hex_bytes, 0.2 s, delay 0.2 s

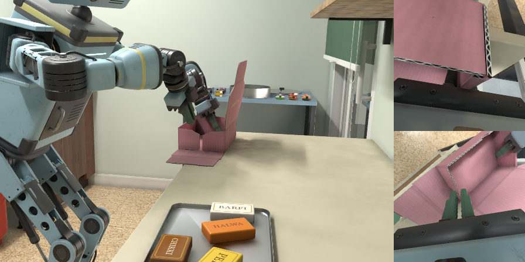R -15 239 1298, 29 84 45, 42 -54 73, 9. L 89 325 1528, 52 85 -12, 23 0 97, 9. Base. Camera 1168, 0 21 98, 100 -2 0

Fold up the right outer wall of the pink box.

89C6617C77166C09276E8800800800800800800FC4800800800
